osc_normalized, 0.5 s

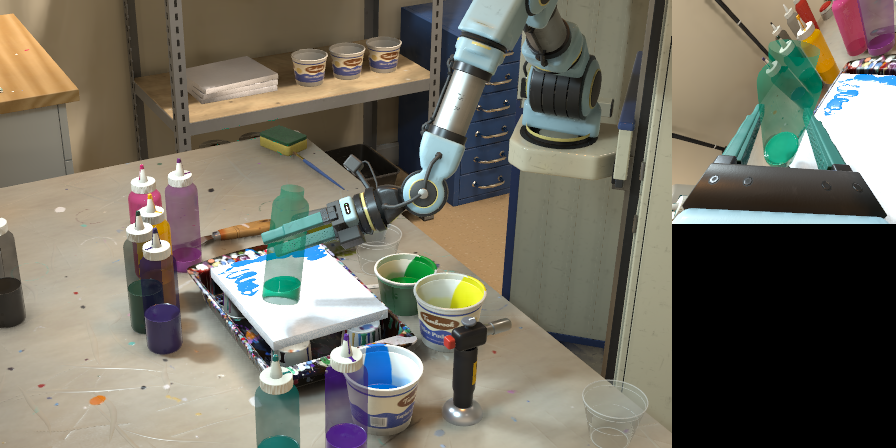R 721 -488 953, 31 -88 -35, -72 2 -70, 57. Camera 2146 74 1786, -84 -27 -46, -31 95 0

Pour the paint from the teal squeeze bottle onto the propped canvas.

[0.092, -0.025, -0.109, 0.157, -0.437, -0.165, -0.18]
